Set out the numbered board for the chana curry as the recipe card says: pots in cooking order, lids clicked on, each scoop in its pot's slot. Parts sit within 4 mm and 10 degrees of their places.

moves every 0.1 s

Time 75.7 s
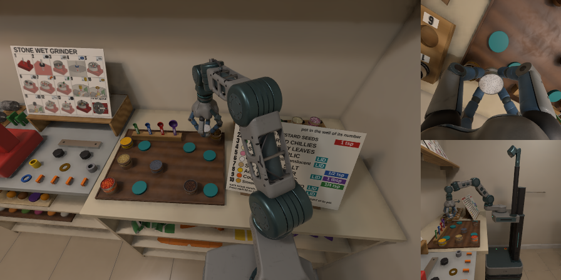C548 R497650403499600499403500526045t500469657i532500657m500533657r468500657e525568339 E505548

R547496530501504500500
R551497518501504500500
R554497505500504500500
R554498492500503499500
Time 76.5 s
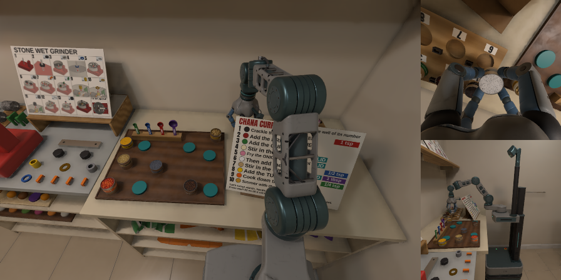C548 R536651405499600501406499535045t500469657i532500657m500533657r468500657e547563337 E505548

R514527494
R504520498
hold
hold
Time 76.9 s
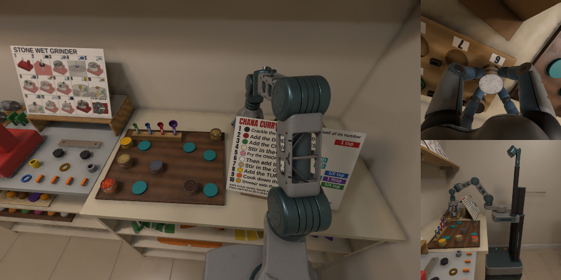C548 R542660403499600500407500536045t500469657i532500657m500533657r468500657e549564338 E505548

R500499500
hold
R500501500
R500506500
R501512499
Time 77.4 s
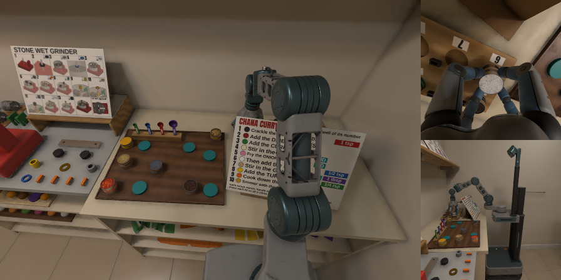C548 R542661403500600500407500536045t500469657i532500657m500533657r468500657e549565338 E505548

R501514499t500513495i479499491m499479491r522499490
R501512500i479499491m499479491r523499490
R500507500i479499491m499479491r522499490
Ri479499491m499479491r522499490
